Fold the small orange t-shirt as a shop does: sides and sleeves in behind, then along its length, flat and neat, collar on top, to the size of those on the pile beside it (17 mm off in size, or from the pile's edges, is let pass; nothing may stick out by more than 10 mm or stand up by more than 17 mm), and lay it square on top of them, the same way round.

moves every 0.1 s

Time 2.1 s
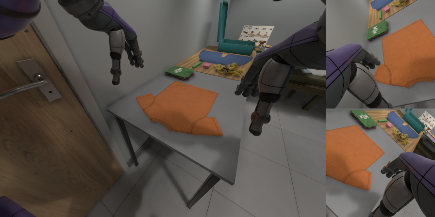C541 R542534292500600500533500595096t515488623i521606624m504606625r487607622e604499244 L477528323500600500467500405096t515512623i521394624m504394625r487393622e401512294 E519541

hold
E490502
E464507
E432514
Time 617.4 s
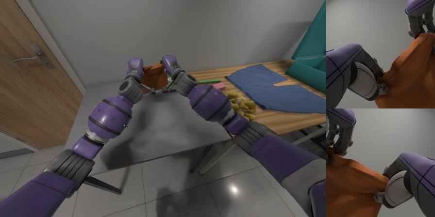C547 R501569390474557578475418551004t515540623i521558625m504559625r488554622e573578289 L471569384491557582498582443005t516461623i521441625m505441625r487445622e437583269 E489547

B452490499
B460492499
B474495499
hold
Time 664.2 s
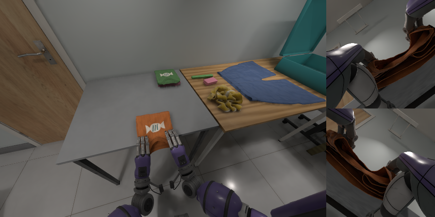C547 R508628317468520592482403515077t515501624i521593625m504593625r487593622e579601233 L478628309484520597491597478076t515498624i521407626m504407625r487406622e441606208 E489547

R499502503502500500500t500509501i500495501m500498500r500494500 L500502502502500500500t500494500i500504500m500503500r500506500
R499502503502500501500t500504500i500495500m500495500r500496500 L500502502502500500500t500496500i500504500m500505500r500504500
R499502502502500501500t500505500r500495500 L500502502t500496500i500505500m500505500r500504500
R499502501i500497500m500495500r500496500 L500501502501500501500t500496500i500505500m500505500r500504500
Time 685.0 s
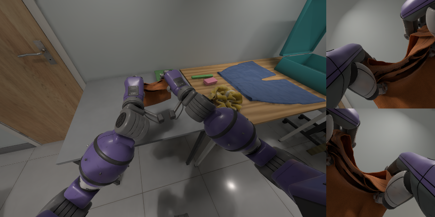C547 R502570355468562572469422554005t516539623i521560624m504560624r488557622e586586272 L475570346484562577505578437005t515459623i521440625m504439625r487443622e436598248 E489547

L500499500
hold
hold
hold
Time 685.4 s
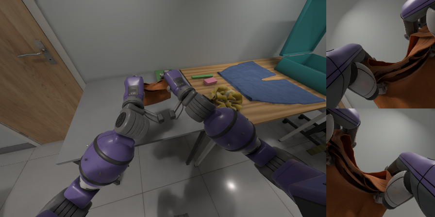C547 R502570355468562572469422554005t516539623i521560624m504560624r488557622e586586272 L475570346484562577505578437005t515459623i521440625m504439625r487443622e436598248 E489547

hold
hold
hold
hold
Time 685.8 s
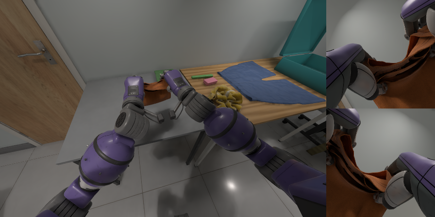C547 R502570355468562572469422554005t516539623i521560624m504560624r488557622e586586272 L475570346484562577505578437005t515459623i521440625m504439625r487443622e436598248 E489547

hold
hold
hold
hold
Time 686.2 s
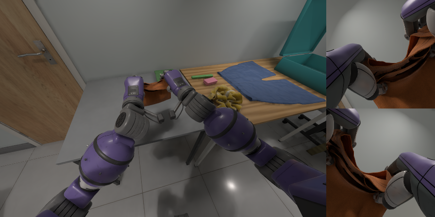C547 R502570355468562572469422554005t516539623i521560624m504560624r488557622e586586272 L475570346484562577505578437005t515459623i521440625m504439625r487443622e436598248 E489547

hold
hold
hold
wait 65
B503500500
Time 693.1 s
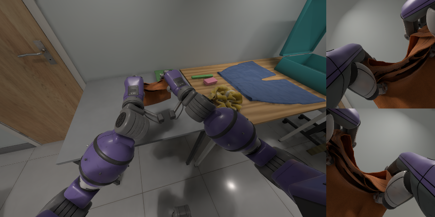C547 R502570355468562572469422554005t516539623i521560624m504560624r488557622e586586272 L475570346484562577505578437005t515459623i521440625m504439625r487443622e436598248 E489547

B510498498
B521495496
R500501502499500500500 B533492494
B544490492
